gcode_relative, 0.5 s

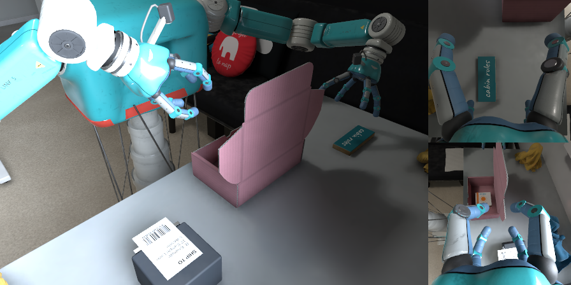R 512 -143 314, 14 75 -65, 71 -53 -46, 52, tips 0 -33 123, 33 0 123, 0 33 123, -33 0 123. L 540 364 114, 1 -54 -84, -69 -61 39, 126, tips 0 86 115, 86 0 115, 0 -86 115, -86 0 115. Camera 926 -427 575, -63 50 -59, 64 77 -2

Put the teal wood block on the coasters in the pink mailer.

T1 G91 G1 X0.1 Y0.0 Z0.0 A0.0 B0.0 C0.0 S51.9
T2 G91 G1 X32.9 Y11.0 Z-11.6
